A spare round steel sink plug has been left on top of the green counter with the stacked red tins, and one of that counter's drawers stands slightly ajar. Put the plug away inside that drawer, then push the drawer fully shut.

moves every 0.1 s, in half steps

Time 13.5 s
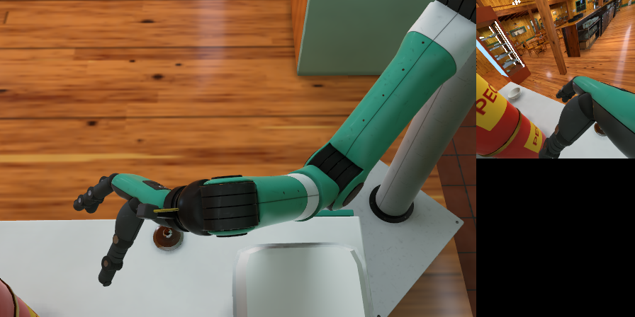C559 R446704336436568463461514591119t521486652i530630654m506630655

hold
Ri499500500m500498500
Ri497500500m500476498
Ri494500500m501446482
Ri493500499m502433454
Rm502450448
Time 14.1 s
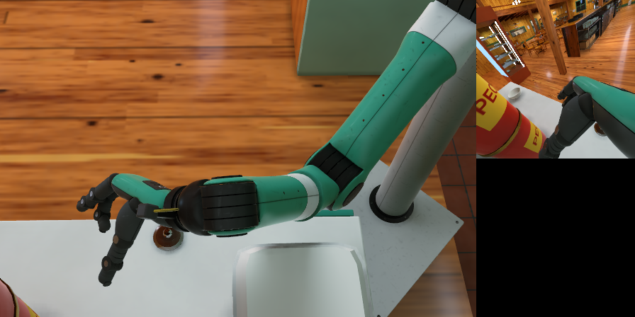C559 R446704336436568463461514591090t521486652i523627654m507566624

Rm502478462
hold
Rm501498492
Ri499499500m500499494
R507494516502498501500t500506501i499494500
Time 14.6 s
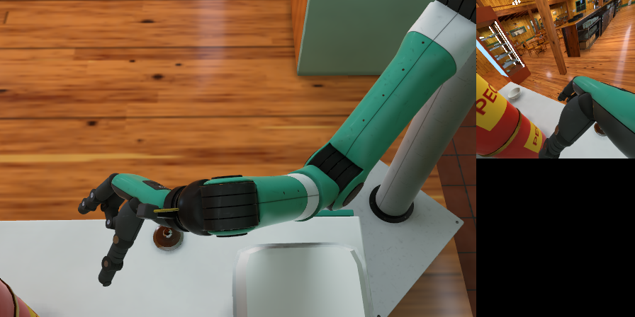C559 R446704336436568463461513591082t521486652i522623655m509554594

R517488540503496500500t500511501i499489500
R528488561507490504500t500513501i500491499
R536490576515482507500t500513500
R539496578518478510500t500512500i500495499
R534504569520476511500t500513500i500490500
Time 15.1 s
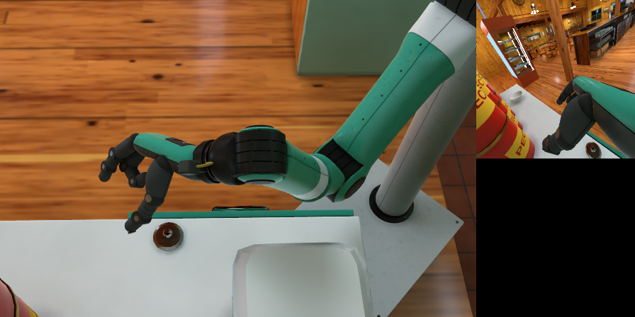C559 R455702354438568461447501585056t522506653i521610655m508554593

R532512559521474512500t500513500i500487500
R531516554523472513500t500512500i500488500
R530520552521472512500t500510500i501488500
R529526550520474514500t500509500i501488500
R531530548520474514500t500509500i501489500
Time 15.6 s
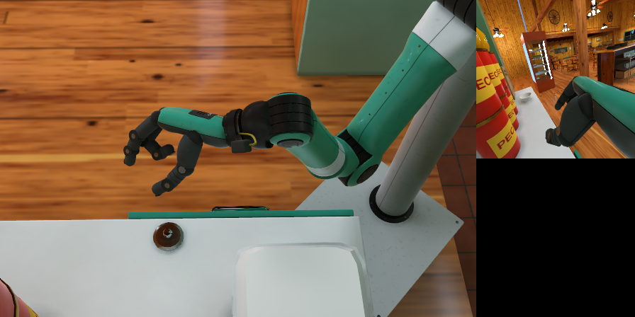C559 R463707368440569459430479568031t522521653i522592655m508554593

R530534545518472512500t500509500i500495500
R529538544518472512500t500499500
R528540541520472514500t500508499i501489498m500500498
R528542538519472515500t500501500i500498500m500501500
R528544538517472514500t500504500
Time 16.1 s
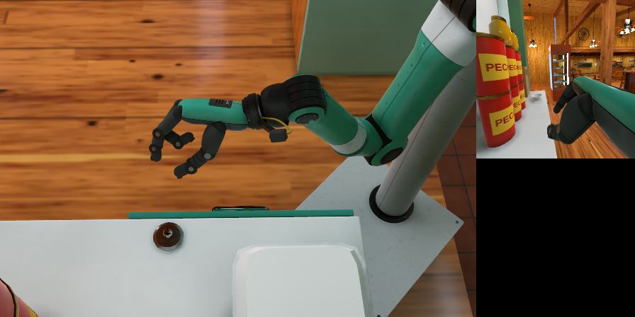C559 R472719380443569456418457539018t522530653i523582654m508554592

R529546537517474514500t501508499i501495499m500500499
R528546533516474515500t500501500i500502500m500500501
R526550531517472517500
R526552531517472517500m500500501
R527552530517472517500
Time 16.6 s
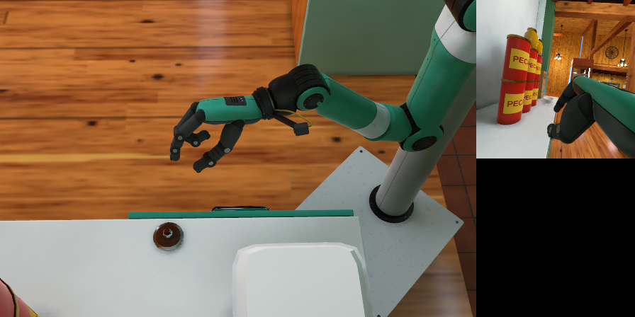C559 R479732389444568453420440508018t522531653i523585654m508554593

R527554527517474517500
R525554526517474517500
R524556525517474517500
R524556525517474517500
R525554523517474517500
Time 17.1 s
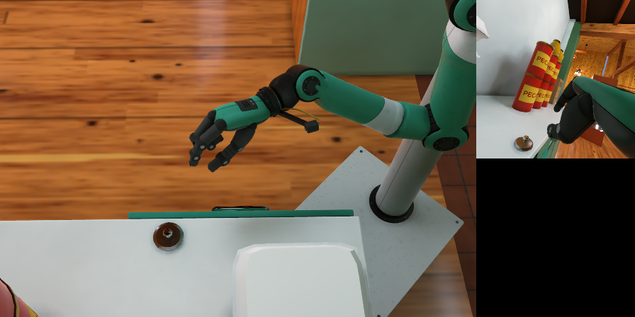C559 R487747397444567451433429479018t522531653i523585654m508554593

R524554522519474518500
R524556522519472518500
R524556522519472518500
R524556522519474518500
R525556520519474518500
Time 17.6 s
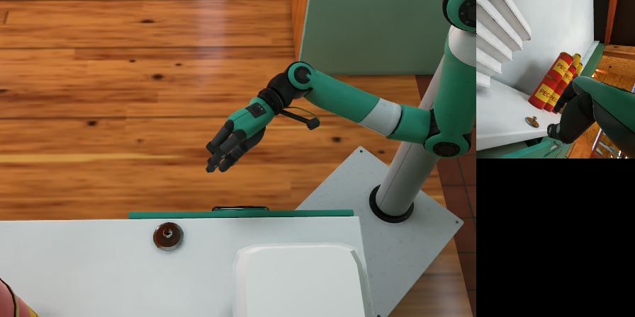C559 R492761403444565449453424455018t522531653i523585654m508554593

R525556520520474519500
R523558519520474519500
R525560517522474518500
R525560517522474518500
R525562517522474518500
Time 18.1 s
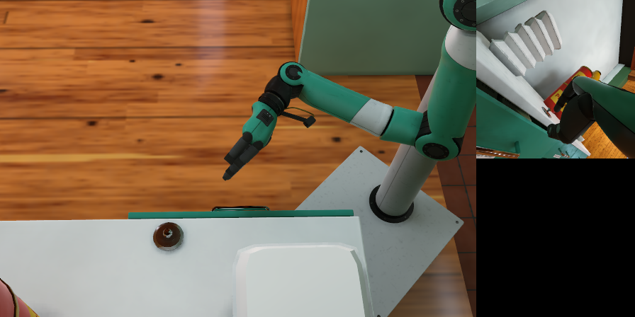C559 R500778409442563448484429432018t522531653i523585654m508554593

R527572517520476516500
R530582517520480514500
R526580509515486510500
R520568498509492505500
R512544494504494501500
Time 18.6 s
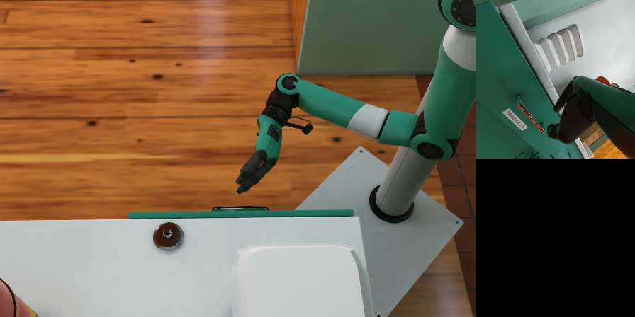C559 R507798411441562448501436423018t522531653i523585654m508554593

R505518497
hold
hold
R500502497t500501500
R499518486t500502500
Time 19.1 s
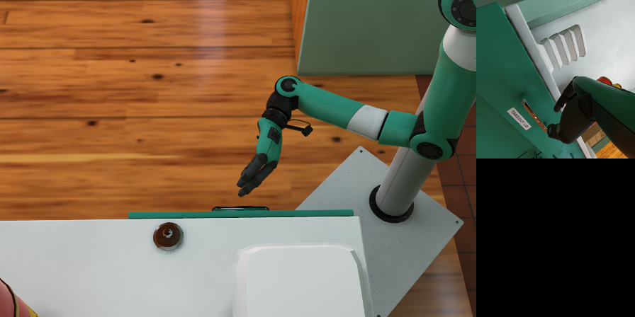C559 R507800411442562448502437423018t522531653i523585654m508554593

R497536475t500508499i500494499m500500498
R498544470t500501500i499500500m500500499
R500544469t501507499i501493499m500500498
R500538472t500499501i500501501m500500501
R499532476t499502501i500498501
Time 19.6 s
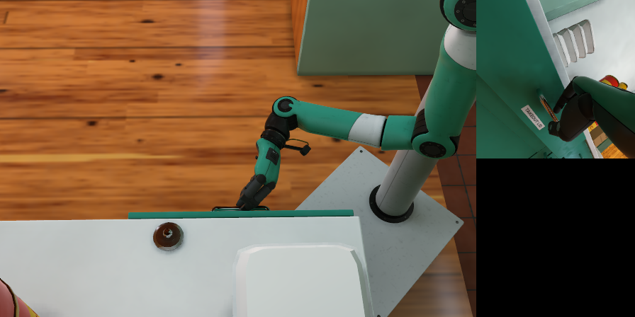C559 R506811402442563448502437423011t522536653i523581654m509554592

R500518487t499502501i500498501
Rt499505500i500495500m500500501
Rt500506500i501494500
Rt500506500i500494500
Rt500505500i500495500
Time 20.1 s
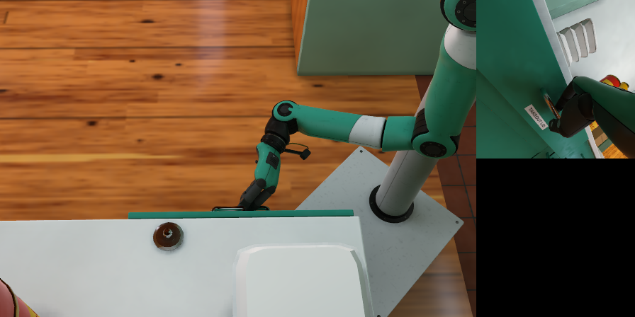C559 R506813401442563448502437423001t521543654i524575655m509554593

Rt500505500i501494500
Rt500505500i501494500
Rt500505500i501494500
Ri500495500
Rt501512495i502487495m500500498
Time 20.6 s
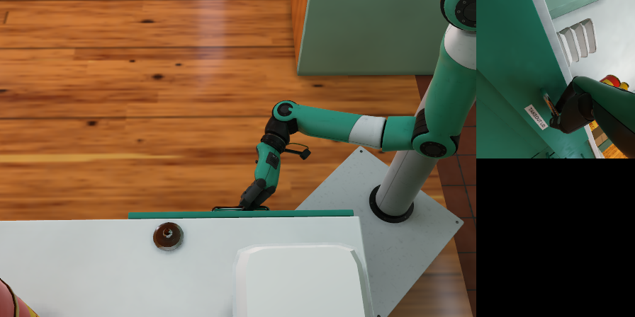C559 R506813401442563448502437423000t521547654i524570656m509554593

R499500502t503523490i505476489m500499496
R499500514t504533484i507467482
R502498533t504534484i503467482m500500496
R504496555i497472484m500500496
R499492571t508533484m500500496
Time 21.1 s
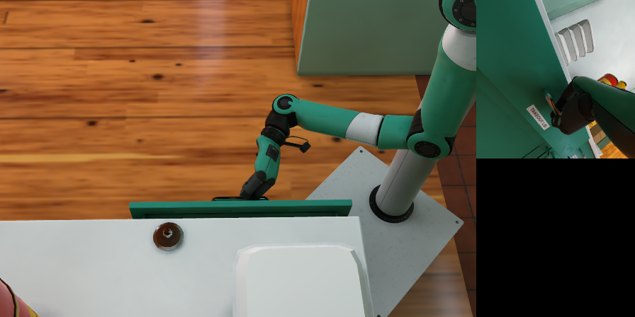C559 R507814410442563448501437423000t519551652i526563653m509554587

R496492584502500501500i505472485m500500496
R495492591m500500496
R495490594
R497490593m500500496
R496492587
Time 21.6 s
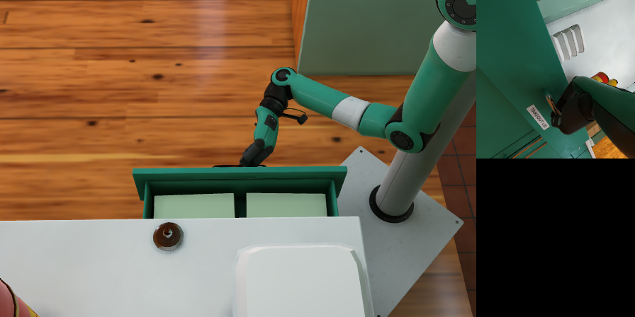C559 R506814433442562448501437423000t519551652i526563653m509554581

R495490579t507526489i504479490m500501498
R496490562t502509497i501493497m500500501
R496492546t500499500i500501500m500500502
R497492526t500499500
Rt500499500i500501500
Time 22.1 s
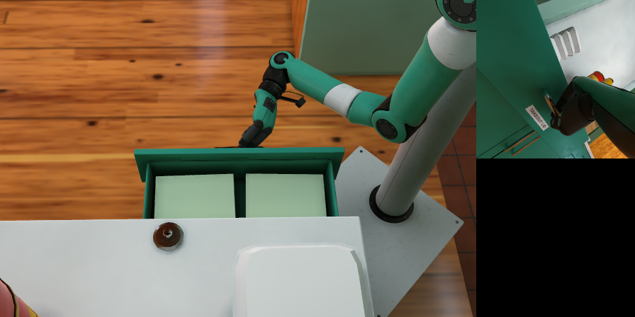C559 R506813445442563448501437422000t520547653i526565653m509554582

Rt500500499i500502499
Rt499495499i499506500m500500502
Rt501488500i498516501m500500503
Rt501484500i497520501m500498505
Rt502489500i498512501m500498505
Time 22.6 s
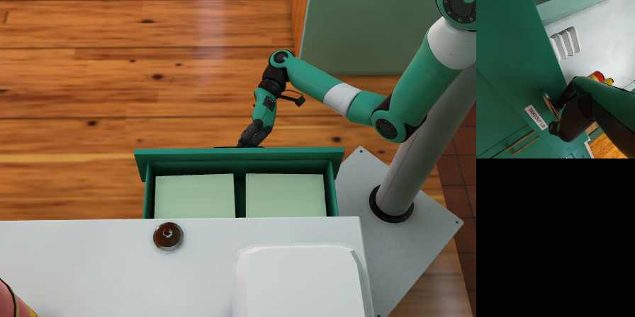C559 R506812445442563448501437422010t520536653i524579654m509553585

Rt501496501m500498505
R500498500m500500503
R498480512i500500501m500501502
R495458522498502499500t500498500i499503501m500501502
R486438514495506491500t500494499i499506500m500501502
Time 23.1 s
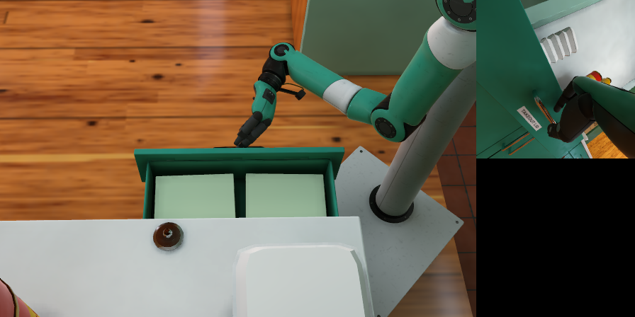C559 R505806448442563448499437423017t521531654i522585655m509552590

R476426501488512483500t500494500m500501502
R475432490484518479500
R477444481482520475500m500501502
R477452474482522475500
R476456473481522476500
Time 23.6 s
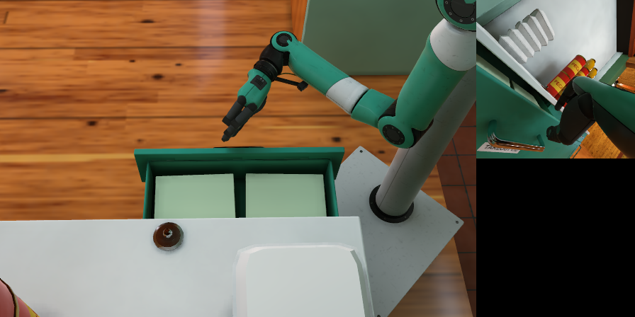C559 R498790444449569449471430435026t521526654i522590655m509554593

R477460471481522476500
R477462468481522476500
R478464464481522476500
R478468464482522475500
R478470461482522475500
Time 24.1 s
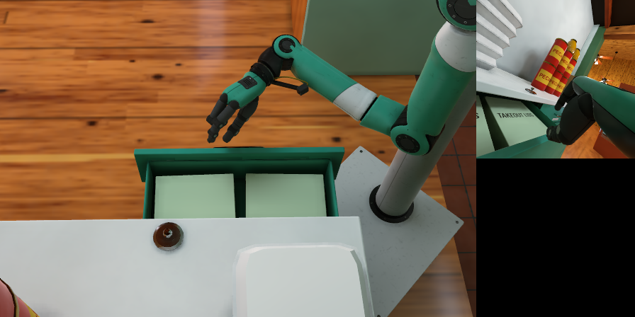C559 R492780434456572447442432456026t521526654i522590655m509554593

R476472460481522476500
R477474458481522476500
R477476458482522475500
R479480457482522475500
R479482457482522478500
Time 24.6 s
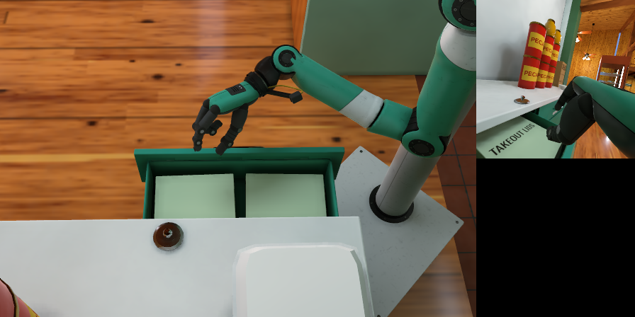C559 R486773422463573442420444481026t521526654i522590655m509554593

R477484455482522478500
R478488454482522475500
R480490455482522475500
R480490455482522475500
R479492452482522475500
